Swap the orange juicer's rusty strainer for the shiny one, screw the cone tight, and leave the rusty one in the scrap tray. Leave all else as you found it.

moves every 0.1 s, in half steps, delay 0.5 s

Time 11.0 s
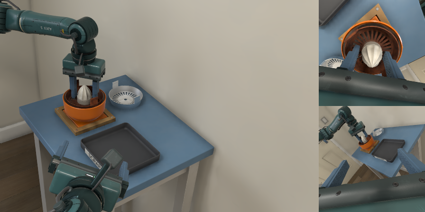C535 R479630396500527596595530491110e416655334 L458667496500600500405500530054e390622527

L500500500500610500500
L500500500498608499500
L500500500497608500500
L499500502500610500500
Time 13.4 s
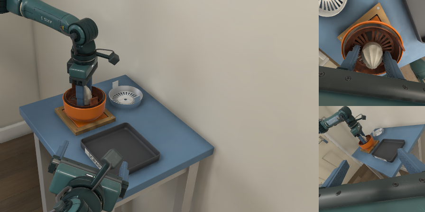C535 R479630396500527596595530491110e416655334 L458668496500600500481500402054e392607531

L500500500500498500490
L500500500500500500490
L500500500500484500490
L500500500500442500500e497510500
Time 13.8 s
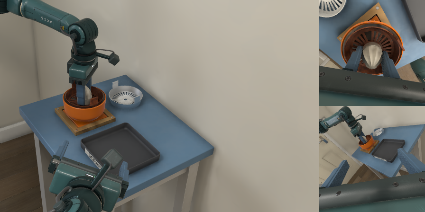C535 R479630396500527596595530491110e416655334 L458668496500600500481500402041e392607530

L500500500502404501500
L499500502502390501500
L499498502502390501500
L499498502502390501500
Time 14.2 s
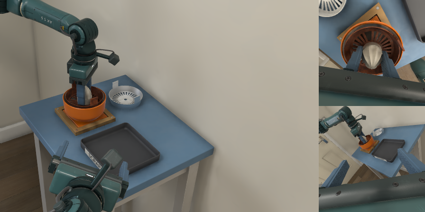C535 R479630396500527596595530491110e416655334 L458668496500600500483500401040e392607530

L499498502502388501500
L499498502500388503500
L499498502502388504500
L499498502502388504500
